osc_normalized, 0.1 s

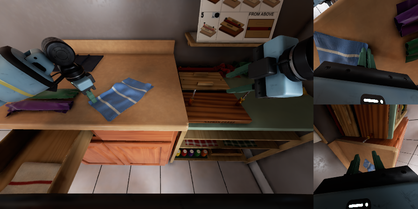R 461 -222 1068, 60 20 -77, -79 1 -61, 37. L 538 288 916, -1 -5 -100, 63 77 -5, 2. Base. Head 0 49. Camera 209 0 1256, 66 0 -75, 0 -100 0

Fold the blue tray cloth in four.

[0.000, 0.000, 0.000, 0.000, 0.000, 0.000, 0.33, -0.025, 0.000, 0.001, -0.002, 0.003, 0.014, 0.99, 0.000, 0.000, 0.000, 0.000, 0.000]
